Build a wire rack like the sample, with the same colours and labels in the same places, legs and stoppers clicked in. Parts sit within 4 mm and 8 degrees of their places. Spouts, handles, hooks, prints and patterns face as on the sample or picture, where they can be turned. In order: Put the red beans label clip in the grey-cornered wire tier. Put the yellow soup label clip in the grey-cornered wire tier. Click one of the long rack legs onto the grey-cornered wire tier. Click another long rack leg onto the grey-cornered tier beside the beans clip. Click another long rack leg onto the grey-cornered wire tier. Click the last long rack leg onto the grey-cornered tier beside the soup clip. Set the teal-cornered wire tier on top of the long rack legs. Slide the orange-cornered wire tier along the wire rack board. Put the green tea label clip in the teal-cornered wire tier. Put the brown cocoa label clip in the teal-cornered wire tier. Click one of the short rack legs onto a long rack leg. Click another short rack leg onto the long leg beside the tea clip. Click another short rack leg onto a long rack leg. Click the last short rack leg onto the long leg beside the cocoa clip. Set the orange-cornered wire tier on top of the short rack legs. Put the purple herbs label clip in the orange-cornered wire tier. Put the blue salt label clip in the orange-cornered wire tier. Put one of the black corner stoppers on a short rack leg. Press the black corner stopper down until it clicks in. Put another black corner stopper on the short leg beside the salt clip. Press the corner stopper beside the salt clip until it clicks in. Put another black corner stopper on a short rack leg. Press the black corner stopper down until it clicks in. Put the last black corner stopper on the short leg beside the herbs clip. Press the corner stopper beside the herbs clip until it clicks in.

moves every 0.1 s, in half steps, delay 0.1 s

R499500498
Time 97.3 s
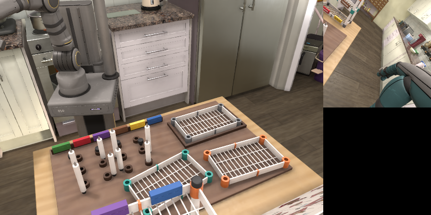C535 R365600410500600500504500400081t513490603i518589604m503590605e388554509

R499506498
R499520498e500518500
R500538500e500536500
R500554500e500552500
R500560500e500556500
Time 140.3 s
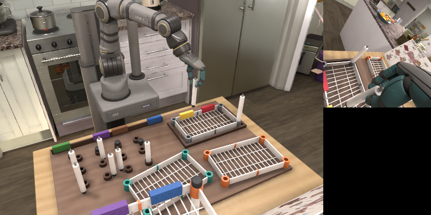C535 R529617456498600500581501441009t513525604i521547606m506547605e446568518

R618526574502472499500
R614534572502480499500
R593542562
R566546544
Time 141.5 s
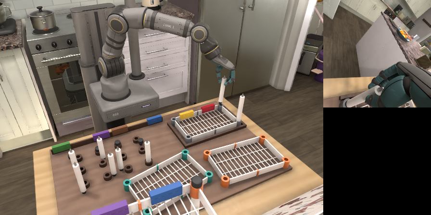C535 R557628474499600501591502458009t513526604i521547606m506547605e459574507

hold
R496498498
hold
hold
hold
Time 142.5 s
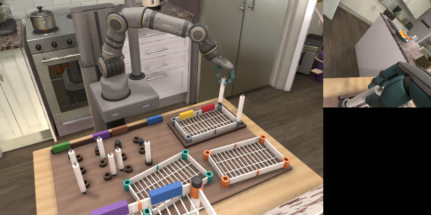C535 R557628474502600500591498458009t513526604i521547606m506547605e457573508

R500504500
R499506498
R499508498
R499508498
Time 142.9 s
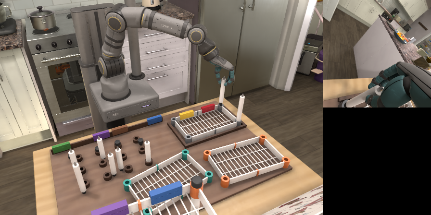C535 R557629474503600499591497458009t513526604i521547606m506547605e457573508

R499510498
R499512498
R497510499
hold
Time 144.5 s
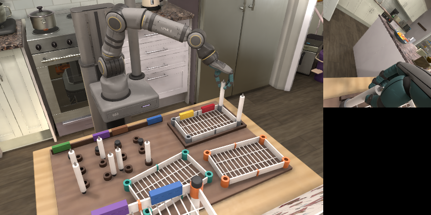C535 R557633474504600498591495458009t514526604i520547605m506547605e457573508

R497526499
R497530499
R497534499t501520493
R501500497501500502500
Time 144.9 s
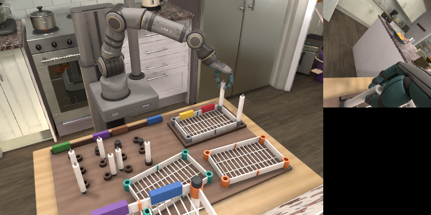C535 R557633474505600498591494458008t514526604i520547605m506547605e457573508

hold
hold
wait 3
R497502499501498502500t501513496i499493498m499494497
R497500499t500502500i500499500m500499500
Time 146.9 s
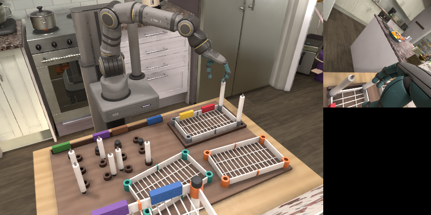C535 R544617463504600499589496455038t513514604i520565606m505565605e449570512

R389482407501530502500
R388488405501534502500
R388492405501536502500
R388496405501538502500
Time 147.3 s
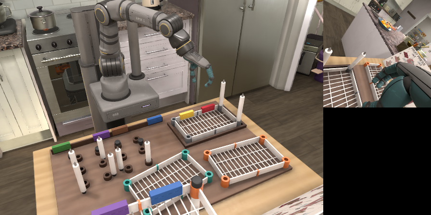C535 R526614448503600499581497441038t513514604i520565606m505565605e445569515

R387498408501540502500
R386498409501542502500
R384498410501544502500
R384498410499544503500
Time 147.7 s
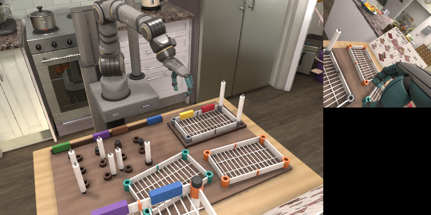C535 R511614434502600499568498426038t513514604i520565606m505565605e443568515

R386500409499546503500
R385502407501544502500
R385504407501544502500
R385506407501544502500
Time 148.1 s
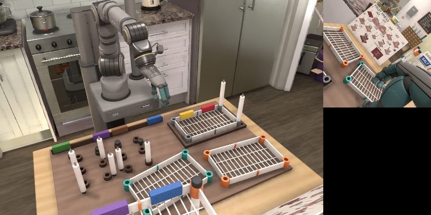C535 R490614418501600499545499411038t513514604i520565606m505565605e441570510

R386508409501542502500
R388510410501540502500
R387512408501538502500
R387514408501534502500
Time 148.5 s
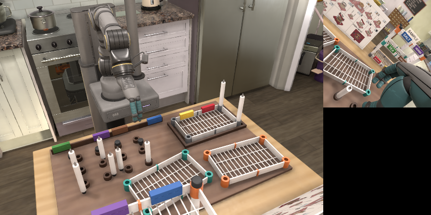C535 R472615403500600500523500403038t513514604i520565606m505565605e440573501

R386516409500532500500
R387520411500528500500e475550423
R388524410500524500500e473560420
R393530414498516501500e471570417
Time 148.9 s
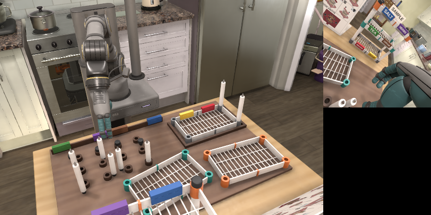C535 R456617390500600501507501400038t513514604i520565606m505565605e438578492

R399536419498510501500e473578420
R420540437e478570438
R444540457e483550454
R471528476
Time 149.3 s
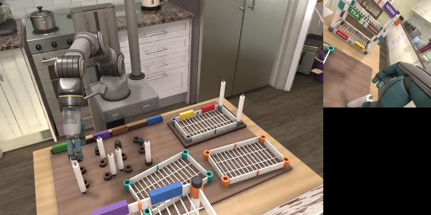C535 R440623376500600501500501400038t513514604i520565606m505565605e434590479

hold
hold
hold
hold
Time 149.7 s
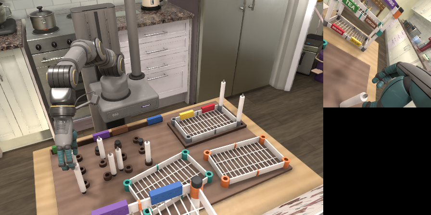C535 R436626373500600501499501400038t513514604i520565606m505565605e432594476

hold
hold
R503500501
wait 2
R501500502
hold
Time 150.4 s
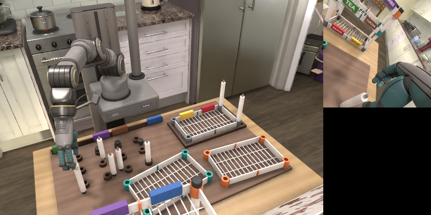C535 R437626373500600501499501400038t513514604i520565606m505565605e432593476

hold
hold
R498510501t500505500i500494500m500495500
R498522501
R498538504t500505500i500494500m500495500
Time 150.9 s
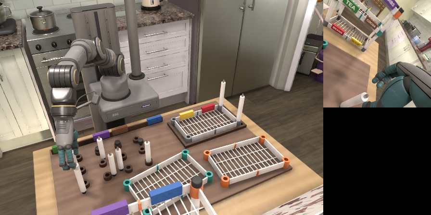C535 R437626373500600500499500400036t513515604i520564606m505564605e432593477

R499546503t500504500i500494500m500494500
R499544503t500504500i500494500m500494500
R500538500t500504500i500494500m500494500
R500526500t500504500i500493500m500494500
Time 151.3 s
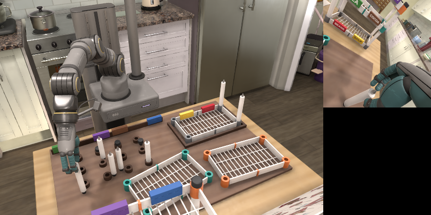C535 R437634374500600501499501400022t513521604i520555606m505556606e431591478

R500516500t500504500i500493500m500494500
Rt500504500i500493500m500494500
Rt500504500i500493499m500494499
R500502500t500501500i500497499m500498499
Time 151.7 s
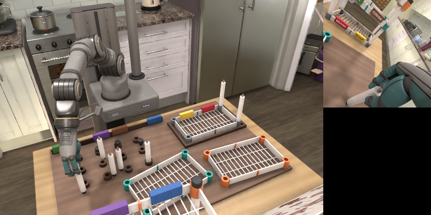C535 R437636374500600500499500400012t513524605i520548606m505550606e431591478

Rt501507498i499496498m500498498
Rt501513496i498495498m500496498
Rt502517494i498493497m499494497
Rt502515495i498492497
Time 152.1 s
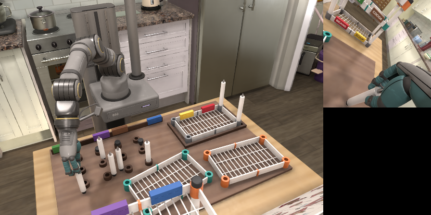C535 R437637374500600500499500400010t513525604i520547606m506548605e431591478

Ri498491497m499492497
hold
R500498500
R500482500
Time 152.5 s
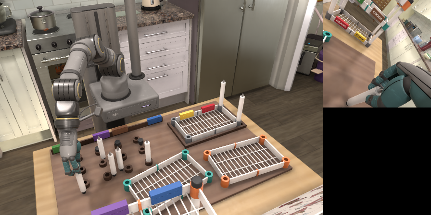C535 R437637374500600500499500400009t513526604i520546606m505548605e431591478

R500462500
R508438502
R521424503
R551424510500496500500
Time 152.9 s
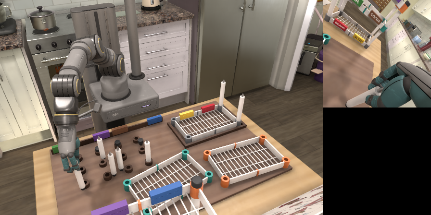C535 R437631374500600501499501400009t513526604i520546606m505547605e432591478

R583432519500494500500
R610446528500486500500
R626456534500482500500
R630468541500474500500
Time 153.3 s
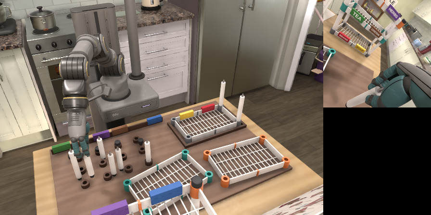C535 R450620377499600500504500400009t513526604i520546606m505547605e438589480

R632476544500470500500
R630482548499468498500
R630484553502466499500t501515496m500494497
R628488556502464499500
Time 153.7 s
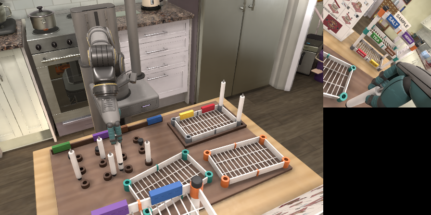C535 R469616383499600500518500402009t513526604i520546606m505547605e442586483

R627492562502462499500
R622496570502462499500
R616500576502462499500
R612506583500464500500
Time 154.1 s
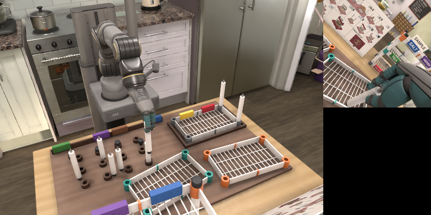C535 R489615393500600501537501407009t512526605i520546606m505548605e446582487

R606510589500466500500
R599518596500470500500
R592526600502474499500
R579540599502482499500
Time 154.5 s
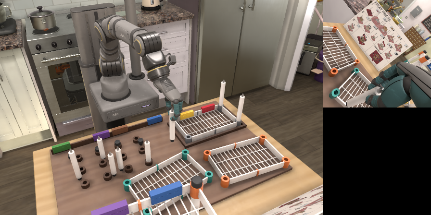C535 R507616408499600500554501416009t512526605i520546606m505548605e448578494

R566552593502488499500
R544558569
R523554544
R508538521500498500500
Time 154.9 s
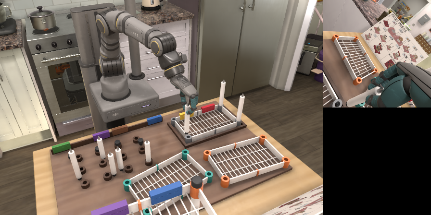C535 R519625424499600501562501421009t512526605i520546606m505548605e449574502

hold
hold
R499500498
hold
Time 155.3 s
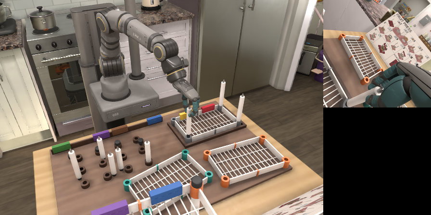C535 R519629426499600501562501422009t512526605i520546606m505548605e449573502

hold
R499500498
R498502497
R500504496
hold
R499506498
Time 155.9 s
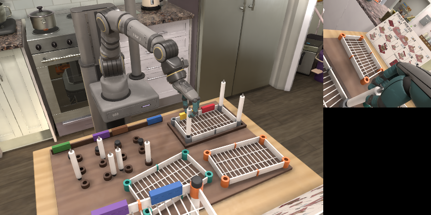C535 R519629425499600501562501422009t512526605i520546606m505548605e449574502

R499506498
R497510499
R499512498
R500510500
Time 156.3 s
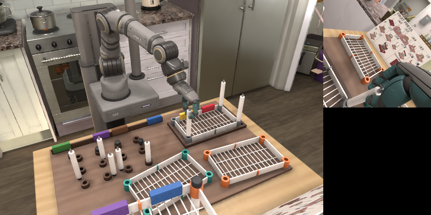C535 R519631425499600501562501422009t512526605i520546606m505548605e449574502

R500506500
hold
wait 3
Rt502518494i497490496m500492497
R499504498t502521492i497488495m500491496
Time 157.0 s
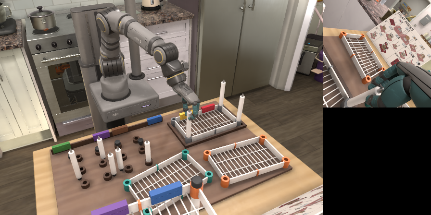C535 R519632425499600501562501422009t512526605i520546606m505548605e449574502

R499508498t502522491m500491495
R499514498
R498514501m499490495
R498516501
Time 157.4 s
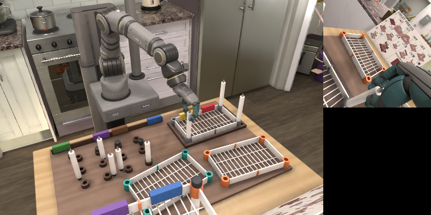C535 R519633425499600500562501422008t512526604i521546606m506548605e449574501

R499520498
R499524498
R498528497
R499532498
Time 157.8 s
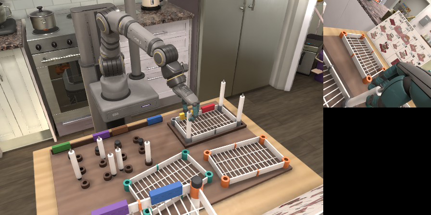C535 R519633426500600500562500422008t512526604i520545605m505548605e449574501

R498536497
R501502497501500502500
R500500496
hold
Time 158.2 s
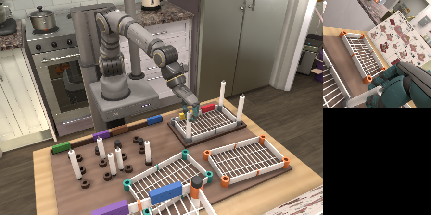C535 R519634426500600500562500422007t512526604i520545605m505548605e449574501

hold
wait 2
R497500499502500499500t502514496i498493497m500493497
Rt500503499i500498499m500498499
R497498499t500499500i500501500m500501500
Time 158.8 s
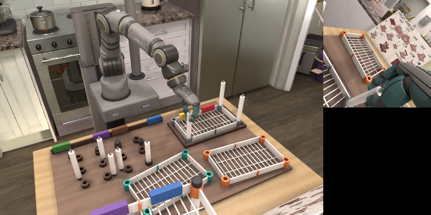C535 R520633425500600500562500422008t512526604i521545605m505548605e449574502

Rt500499500i500501500m500502500
R499496498t500498500i500502500m500502500
R499494498t500498500i500502500m500502500
R499480498t500493500i499510500m500508500
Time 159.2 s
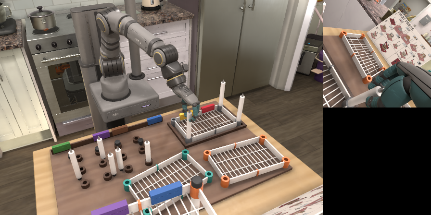C535 R519633425500600501562500422012t512524604i521548606m505550606e449574502

R496464498t501489500i500516499m500513500
R483446492i499515500m500512500
R462436484500502500500t501495501
R430436471500506500500
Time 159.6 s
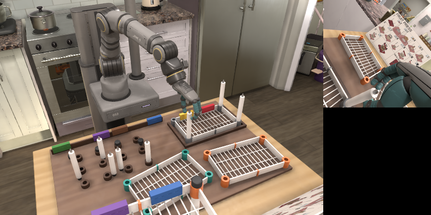C535 R518627425500600500562500422036t512514604i521563605m505563606e448573502

R402444460500512500500i500501500
R381456450500520500500t500501500
R370468445500528500500
R368476444501534502500
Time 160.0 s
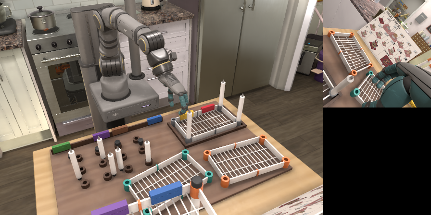C535 R503618418500600500556500417039t513514605i520565606m505565606e444572505

R365484443501538502500
R366490445501540502500
R365494443500542500500
R365496443500544500500
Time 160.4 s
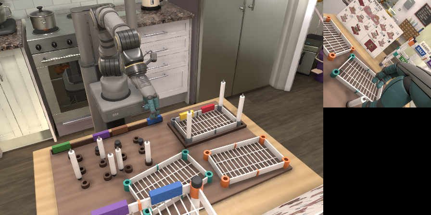C535 R485616410500600501541501409038t513514605i520565606m505565606e442571505

R365498443500544500500
R364504446500542500500
R366508445500540500500
R366514445500536500500
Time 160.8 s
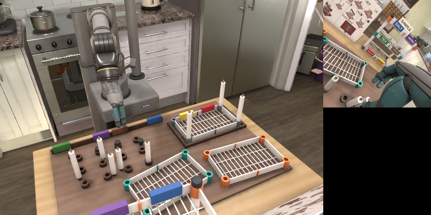C535 R460616400501600501515501401038t513514605i520565606m505565606e438573501

R366520445498532501500
R373530448499526503500
R383540453498518501500
R411546464
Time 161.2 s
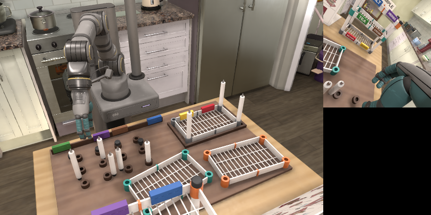C535 R442618392501600501499501400038t513514605i520565606m505565606e435576496

R439546475500504500500
R468534487
hold
hold
